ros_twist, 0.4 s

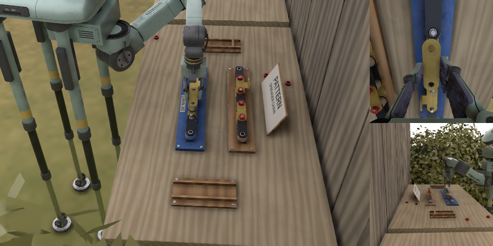R 541 -89 101, 0 1 -100, -99 -15 0, 31. Base. Camera 777 -1319 1125, -16 71 -68, 98 21 -1

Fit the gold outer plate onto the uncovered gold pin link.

twist: {linear: {x: 0.001, y: -0.050, z: -0.040}, angular: {x: 0.00, y: 0.00, z: 0.00}}
gripper: {position: 0.019}
cmd_vel: {linear: {x: 0.000, y: 0.000}, angular: {z: 0.000}}
